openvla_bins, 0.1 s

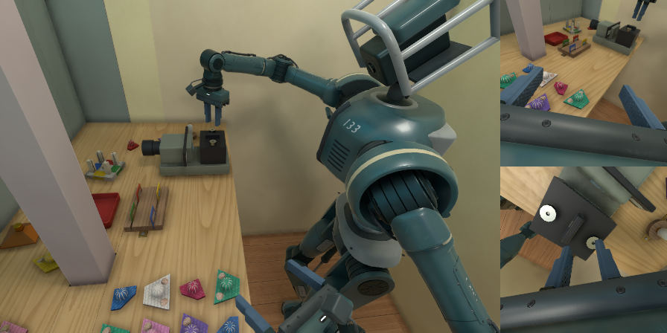R -135 -167 944, -8 79 61, -83 -39 40, 33. L 34 202 443, -64 -27 72, 77 -26 59, 110. Base. Camera 1547, 7 -80 -60

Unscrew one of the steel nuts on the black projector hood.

127 127 132 127 133 132 76 128 128 128 128 128 128 255 128 128 128
